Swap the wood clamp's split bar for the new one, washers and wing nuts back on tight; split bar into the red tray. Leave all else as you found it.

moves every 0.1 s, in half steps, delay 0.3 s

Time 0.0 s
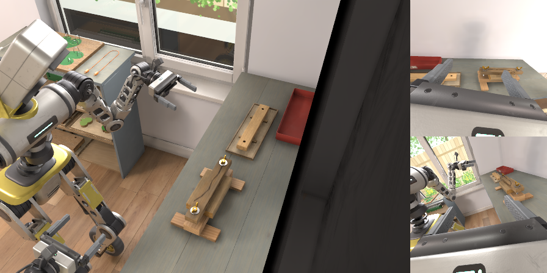C545 R418725388544513589588510454110e332748360 L483716516580517443441508420110e401768547

hold
R499500503499502503500 L502502496502500499500
R499502506500502510495 L505502487505500497495
R498502508498506521500 L512504472510502493500
R497504514497510534494 L521506456516504491494
R494506519496516547500 L525510441524506489500
R493508525495524557494 L524514430530506484494
R492510527494530562500 L518516424536508485500
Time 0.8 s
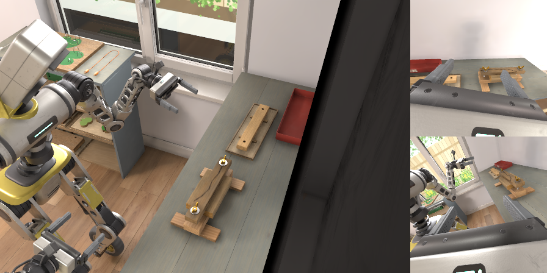C545 R418725390546519587585520451099e330747359 L485717511580517443440515421099e401768546

R490510528494536565493 L513516423540510487493
R490510528494542562500 L505518426542512490500
R489510527495546559494 L496520430543512492494
R488510528495548557500 L486520437545514495500e559468505
R489512527494552555493 L476520441546516500493
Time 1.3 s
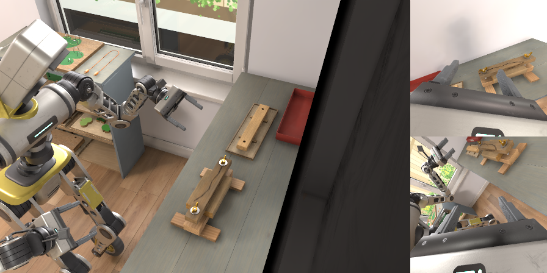C545 R416728397548551572546555430086e325733351 L490721491578526444439547436086e410765547

R489512527495556552500 L468522447548518503500
R489512527494560548494 L458524454548520506494
R488512525491564543500 L447522459548524510500
R488512525490566538494 L438522463551526514494e577432481
R487512526489568534500 L428524470550528516500e575418482
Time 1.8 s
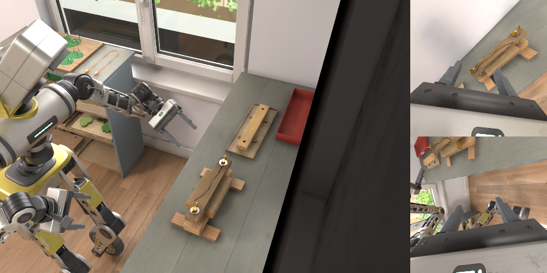C545 R412731405543578545477557422067e333723347 L484727474571549449433569473067e428754549

R487512526489568530494e593458516 L418524476549530522494e567420471
R487510526487568524500e583430515 L411524481547534526500e557428456
R487510524485568520496e578416522 L404522484545534530496e550434449
R488510521486560515500e567418527 L408518490540532530500e540434453
R490508517487550509500e550428526 L419512495533528526500e530442462
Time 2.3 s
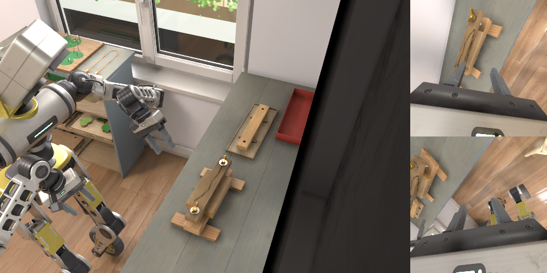C545 R409735412532594510419533451055e357716349 L465733466550579465423559523055e448735542

R492506510492536506500e535446522 L438510499522520521500e519460475
R496504508495522503500e520464515 L460506498513512515500e510478483
R498502504498510501500e510480508 L479502498506506508500e506490491
hold
R500500500500500500500
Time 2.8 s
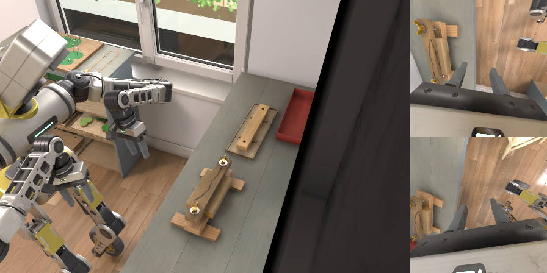C545 R406737416522597485403521491051e374696355 L444737465524596483423529557051e458719532

L500500500
hold
B500500504
B500500515
B500500530
B500500544
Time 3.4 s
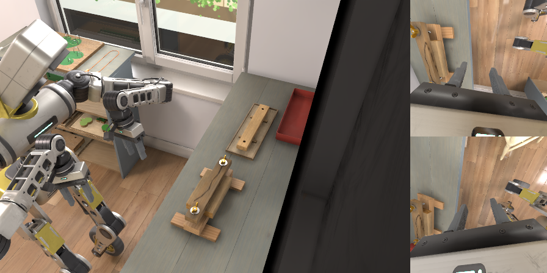C545 R406737417521596484402520493051e375693357 L442737465521596484423526558051e458718530

B500500555
R501500502 L499500503 B500500563
B500500568
B500500570
B500500569
